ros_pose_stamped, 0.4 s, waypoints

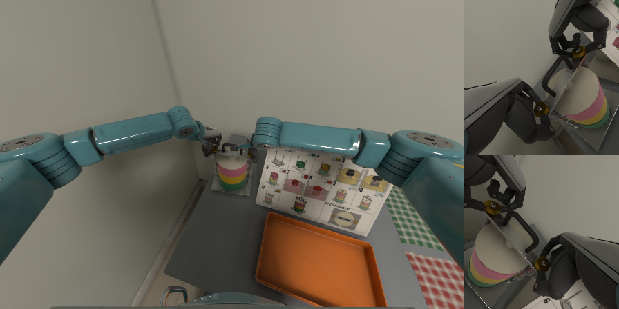R 549 -76 190, 0 0 -100, 100 -2 0, 10, tips 10 29 107, 21 65 108, 6 44 75. L 576 76 190, 0 1 -100, -87 49 0, 13, tips 17 -27 106, 17 -66 108, 6 -45 63. Base. Head 0 46. Camera 133 0 629, 69 0 -72, 0 -100 0
right_pose: {position: {x: 0.5486, y: -0.0760, z: 0.1903}, orientation: {x: 0.713, y: 0.701, z: 0.001, w: 0.001}}
right_gripper: {position: 0.0104}
right_thumb: {thumb_x: 0.0104, thumb_y: 0.0292, thumb_z: 0.1070}
right_index: {index_x: 0.0210, index_y: 0.0650, index_z: 0.1084}
right_middle: {middle_x: 0.0064, middle_y: 0.0442, middle_z: 0.0746}
left_pose: {position: {x: 0.5757, y: 0.0756, z: 0.1900}, orientation: {x: -0.507, y: 0.862, z: 0.002, w: 0.002}}
left_gripper: {position: 0.0129}
left_thumb: {thumb_x: 0.0173, thumb_y: -0.0273, thumb_z: 0.1063}
left_index: {index_x: 0.0173, index_y: -0.0658, index_z: 0.1082}
left_middle: {middle_x: 0.0064, middle_y: -0.0446, middle_z: 0.0631}
base: {forward: 0.0000, left: 0.0000, turn_left: 0.000}
head: {pan: 0.001, tilt: 0.803}

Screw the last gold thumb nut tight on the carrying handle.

right_pose: {position: {x: 0.5495, y: -0.0753, z: 0.1902}, orientation: {x: 0.714, y: 0.700, z: 0.001, w: 0.001}}
right_gripper: {position: 0.0167}
right_thumb: {thumb_x: 0.0172, thumb_y: 0.0234, thumb_z: 0.1062}
right_index: {index_x: 0.0177, index_y: 0.0692, index_z: 0.1072}
right_middle: {middle_x: 0.0065, middle_y: 0.0436, middle_z: 0.0740}
left_pose: {position: {x: 0.5753, y: 0.0756, z: 0.1898}, orientation: {x: -0.506, y: 0.863, z: 0.002, w: 0.002}}
left_gripper: {position: 0.0000}
left_thumb: {thumb_x: 0.0173, thumb_y: -0.0323, thumb_z: 0.1044}
left_index: {index_x: 0.0190, index_y: -0.0570, index_z: 0.1044}
left_middle: {middle_x: 0.0064, middle_y: -0.0447, middle_z: 0.0631}
base: {forward: -0.0003, left: -0.0001, turn_left: 0.000}
head: {pan: 0.003, tilt: 0.803}
